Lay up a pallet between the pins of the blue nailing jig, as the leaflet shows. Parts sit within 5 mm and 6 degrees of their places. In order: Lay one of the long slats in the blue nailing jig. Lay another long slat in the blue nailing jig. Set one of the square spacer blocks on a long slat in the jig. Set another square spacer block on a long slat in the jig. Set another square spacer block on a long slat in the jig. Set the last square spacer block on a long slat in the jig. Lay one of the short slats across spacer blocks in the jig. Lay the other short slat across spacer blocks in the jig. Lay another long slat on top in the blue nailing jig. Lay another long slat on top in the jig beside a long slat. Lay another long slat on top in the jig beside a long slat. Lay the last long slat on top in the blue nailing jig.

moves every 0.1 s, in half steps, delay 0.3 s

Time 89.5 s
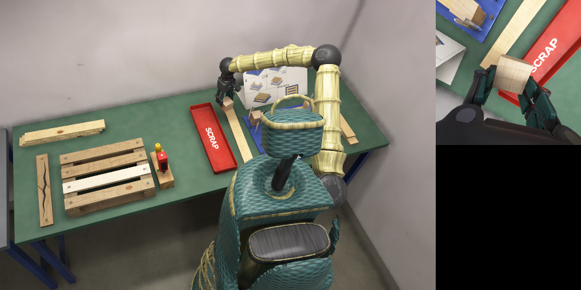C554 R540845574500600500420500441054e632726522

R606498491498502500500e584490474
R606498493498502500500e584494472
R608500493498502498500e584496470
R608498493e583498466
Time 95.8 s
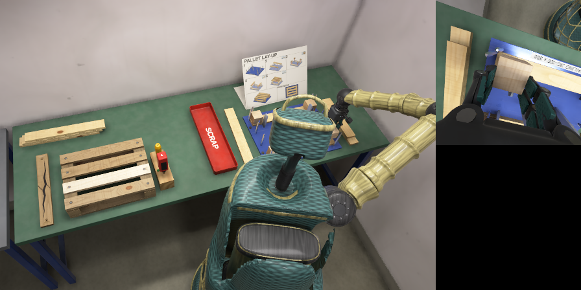C554 R678862546500600500405500468054e724735461

R500522500
R500514498500500500536
R498506498
hold
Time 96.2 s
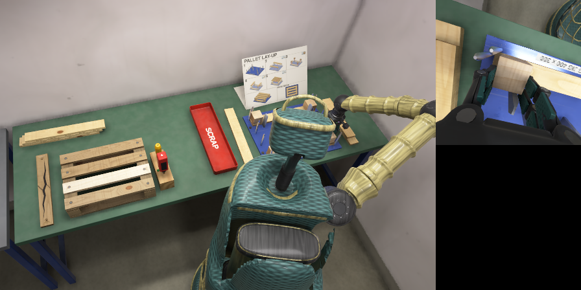C554 R678871546500600500405500468054e723738465

hold
R500500500
R504502501
R510504502
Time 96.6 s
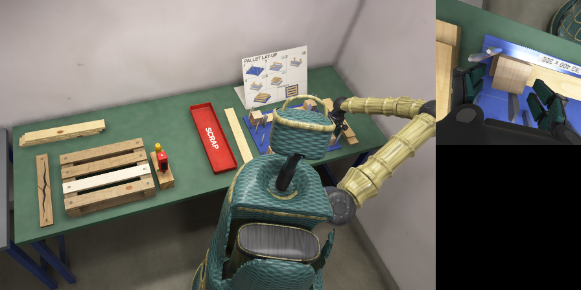C554 R678873546500600500405500468091e723738465

R518506501
R520506497
R518504487
R515500481
